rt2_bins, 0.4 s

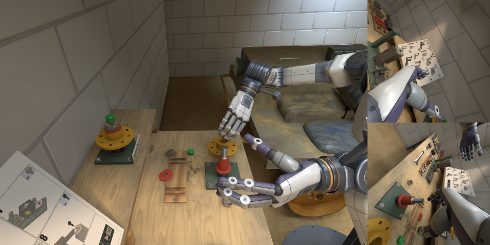R 524 -136 186, 53 -6 -85, 13 99 1, 74, tips 15 2 124, 21 91 126, 4 91 126, -13 92 121, -28 93 108. L 566 208 370, 85 -50 15, -52 -84 15, 96, tips 15 12 123, 21 -106 124, 4 -106 125, -13 -107 122, -28 -104 102. Base. Camera 647 511 658, 4 -83 -56, -100 -2 -4

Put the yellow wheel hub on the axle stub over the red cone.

0 121 69 90 128 133 128 57 128 128 128 128 128 128 128 128 128 128 128 128 129 128 128 128 128 128 128 128 128 0 128 128 128 128 128 128 128 128 128 128 128 128 128 128 128 128 128 128
